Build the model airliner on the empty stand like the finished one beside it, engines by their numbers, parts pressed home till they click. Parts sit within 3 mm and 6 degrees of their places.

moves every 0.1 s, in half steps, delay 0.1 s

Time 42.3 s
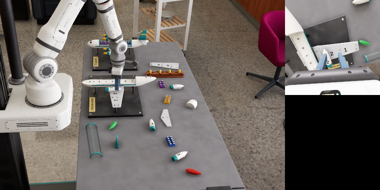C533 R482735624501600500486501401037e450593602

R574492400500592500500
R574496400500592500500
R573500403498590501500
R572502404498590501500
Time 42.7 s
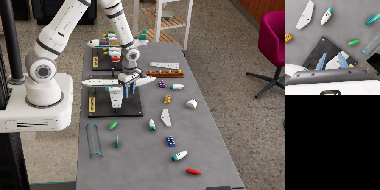C533 R497734604500600501430501429037e456592589

R572502404497592500500
R570502403499592498500
R572502404499590498500
R573502403497590500500
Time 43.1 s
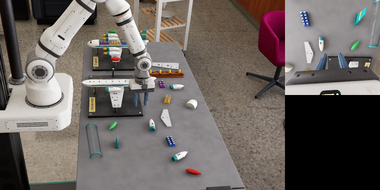C533 R512734584500600501401500485037e464595577

R575504402497590500500
R574506400500590500500
R575508399500590500500
R577508395499590498500
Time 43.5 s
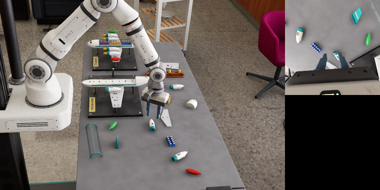C533 R527735564500600501412500547037e471600566

R579512394497590500500
R579514391498590501500
R583520389500588500500
R584524388499586498500
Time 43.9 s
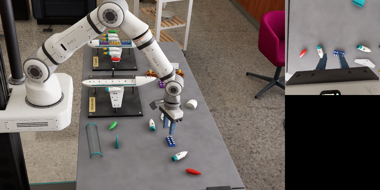C533 R543737542500600500457500590037e479609554

R584532391499580498500
R580540396499574498500
R571554407499562498500
R557564425499548498500
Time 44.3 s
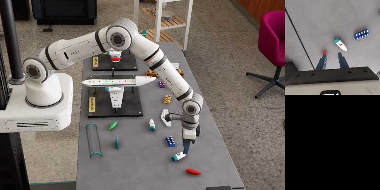C533 R560744520500600500511500599037e488626542

R537562452499530498500
R520552476499514498500
R508530494
R503512500500500500500
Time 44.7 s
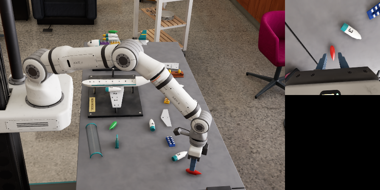C533 R567756511501600500530500595037e494642535

hold
R498498501
hold
hold
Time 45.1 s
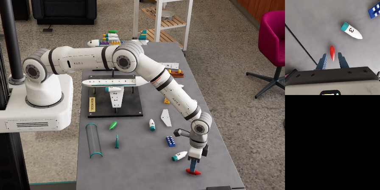C533 R567757511500600500530500595037e495644535

hold
R500516500
R500534500500498500500
R500540500
R500532500500498500463
